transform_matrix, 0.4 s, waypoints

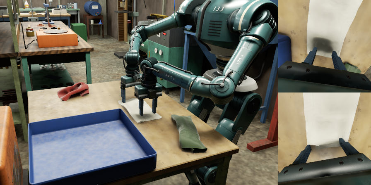R 429 -142 14, 0 0 -100, 97 22 0, 94. L 438 62 33, 0 1 -100, -100 0 0, 50. Base. Camera 873 958 518, -37 -85 -37, -92 40 2
right matrix: -0.223 0.975 0.002 0.429 0.975 0.223 0.000 -0.142 -0.001 0.002 -1.000 0.014; gripper: 0.094
left matrix: -0.004 -1.000 0.003 0.438 -1.000 0.004 0.005 0.062 -0.005 -0.003 -1.000 0.033; gripper: 0.050
base: 0.000 0.000 0.000

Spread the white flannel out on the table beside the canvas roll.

right matrix: -0.224 0.975 -0.005 0.434 0.975 0.224 -0.002 -0.141 -0.001 -0.006 -1.000 0.012
